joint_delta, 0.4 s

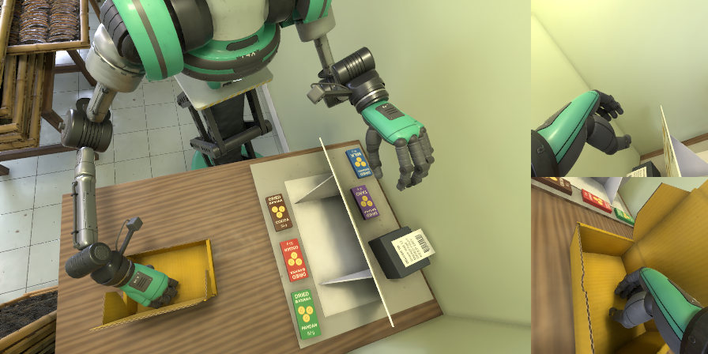R joints -6 41 19 93 69 -69 -46, 422 -444 859, 2 2 -100, 87 50 2, 26, tips 15 27 125, 21 68 126, 4 67 126, -12 68 121, -27 70 109. L joints 41 14 -32 125 -5 -76 31, 540 42 1223, 70 -12 -71, -70 12 -71, 42, tips 14 -19 124, 21 -75 125, 4 -75 125, -12 -76 122, -27 -78 109. Torso joints 327. Base. Camera 537 -296 1606, -28 32 -91, 55 83 12

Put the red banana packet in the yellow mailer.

R462533563605545424540522t500487500i500513500m500514500r500513500l500512500 L500500500499500500500499t500500500i500500500m500500500r500500500l500500500 B500500500
